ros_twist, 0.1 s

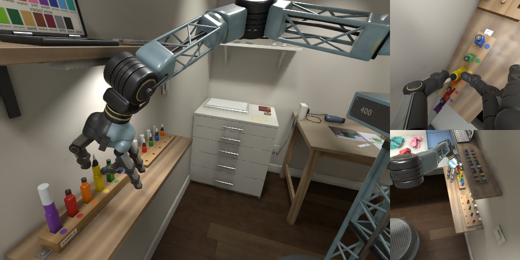R 889 -9 116, 43 -13 -89, -90 -14 -42, 26, tips 0 -26 176, 30 120 161, 0 24 178, -30 120 161. Base. Camera 646 447 443, -3 -91 -41, -100 0 7

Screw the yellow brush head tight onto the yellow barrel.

twist: {linear: {x: 0.003, y: -0.005, z: 0.006}, angular: {x: -0.67, y: 0.22, z: 1.14}}
gripper: {position: 0.023}
thumb: {thumb_x: 0.000, thumb_y: 0.048, thumb_z: 0.000}
index: {index_x: 0.000, index_y: 0.000, index_z: 0.000}
middle: {middle_x: 0.000, middle_y: -0.030, middle_z: 0.010}
ring: {ring_x: 0.000, ring_y: 0.000, ring_z: 0.000}
cmd_vel: {linear: {x: 0.000, y: 0.000}, angular: {z: 0.00}}
